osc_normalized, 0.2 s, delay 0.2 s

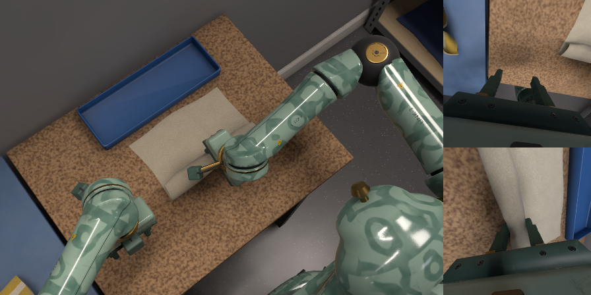R 508 3 32, 38 0 -93, 93 1 38, 36. L 441 257 133, -8 0 -100, 2 -100 0, 61. Base. Camera 232 274 1138, 24 -25 -94, -59 -81 6

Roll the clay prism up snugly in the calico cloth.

[0.059, -0.004, 0.002, -0.008, 0.415, -0.001, 0.47, 0.000, 0.000, 0.000, 0.000, 0.000, 0.000, -0.10, 0.000, 0.000, 0.000]
